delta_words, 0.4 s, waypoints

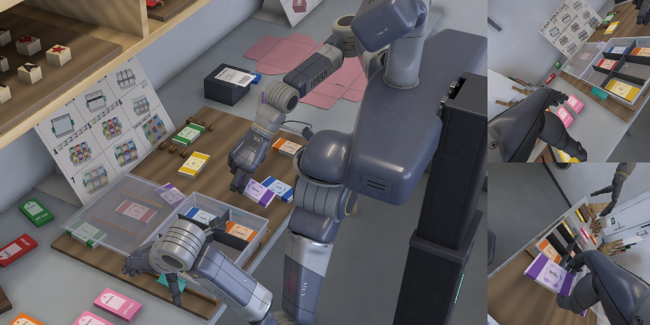R 0 1071 1284, -26 96 14, -45 1 -89, 45, tips 16 15 124, 23 76 125, 6 75 125, -10 42 56, -22 42 51. L -168 1015 899, 0 100 0, 64 0 -76, 96, tips 15 12 123, 21 -106 124, 4 -106 125, -13 -107 122, -28 -104 102. Base. Camera 1188, 0 62 79, 100 0 0

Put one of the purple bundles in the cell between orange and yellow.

R left 70 up 24 near 144 tipaway 5 cw 2 tipleft 11 close 15t500512498i499494499m500494498r500500500l501499501 L right 0 B500500500
